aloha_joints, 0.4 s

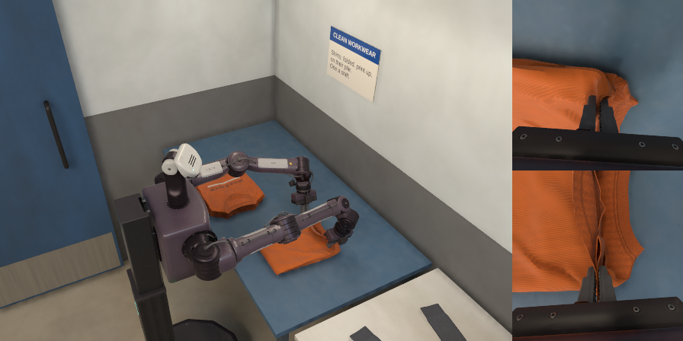R joints 93 -2 -134 22 -63 62 37, 662 -96 848, -10 34 -94, 99 3 -10, 5. L joints 94 4 -124 28 -68 51 35, 657 110 849, -8 -35 -93, 100 3 -10, 5. Torso joints 650. Base. Camera -201 -1207 2237, 34 74 -58, 90 -43 -1
[1.636, 0.074, -2.161, 0.494, -1.189, 0.888, 0.603, 0.04, 1.618, -0.032, -2.346, 0.383, -1.101, 1.074, 0.639, 0.04, 0.650, 0.000, 0.000, 0.000]

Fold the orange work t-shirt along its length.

[1.612, 0.052, -2.193, 0.459, -1.161, 0.907, 0.611, 0.00, 1.599, -0.025, -2.308, 0.380, -1.107, 1.027, 0.627, 0.00, 0.650, 0.000, 0.000, 0.000]
